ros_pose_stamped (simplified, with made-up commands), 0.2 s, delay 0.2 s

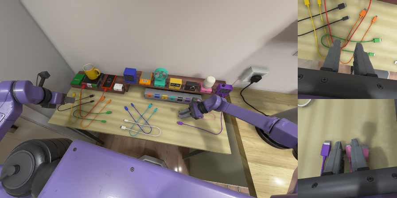R 463 -97 23, -21 69 -70, 96 29 0, 18. L 298 495 197, 44 5 -90, 12 -99 0, 28. Base. Head 16 57. Camera 117 19 680, 52 15 -84, 28 -96 0
right_pose: {position: {x: 0.4625, y: -0.0969, z: 0.0231}, orientation: {x: -0.550, y: -0.739, z: -0.232, w: 0.313}}
right_gripper: {position: 0.0185}
left_pose: {position: {x: 0.2978, y: 0.4946, z: 0.1969}, orientation: {x: -0.973, y: -0.059, z: -0.225, w: 0.013}}
left_gripper: {position: 0.0282}
base: {forward: 0.0000, left: 0.0000, turn_left: 0.000}
head: {pan: 0.279, tilt: 0.999}

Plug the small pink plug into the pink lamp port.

right_pose: {position: {x: 0.4649, y: -0.1056, z: 0.0179}, orientation: {x: -0.551, y: -0.739, z: -0.232, w: 0.312}}
left_pose: {position: {x: 0.2979, y: 0.4945, z: 0.1970}, orientation: {x: -0.973, y: -0.059, z: -0.225, w: 0.013}}
